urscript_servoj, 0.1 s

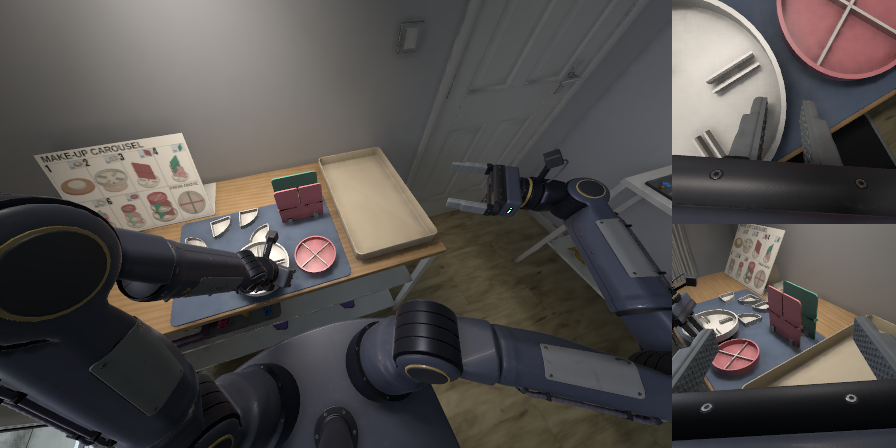R joints -55 -60 -67 101 4 71 98, 323 -406 324, 62 78 -13, 79 -61 6, 110. L joints -51 32 -27 136 138 1 31, 354 37 66, 34 -25 -91, -60 -80 0, 26. Torso joints 485. Base. Camera 41 -25 689, 56 -18 -81, -30 -95 0
servoj([-0.9552, -1.0498, -1.1755, 1.7637, 0.0674, 1.2347, 1.7026]) # right
rq_move(0) # right
servoj([-0.8911, 0.5556, -0.4746, 2.3755, 2.4145, 0.0150, 0.5400]) # left
rq_move(194) # left
set_torso([0.485])
set_base([0.000, 0.000, 0.0000])

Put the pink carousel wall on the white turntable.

servoj([-0.7204, 0.4669, -0.2736, 2.3244, 2.3898, -0.1301, 0.4841]) # left
rq_move(185) # left
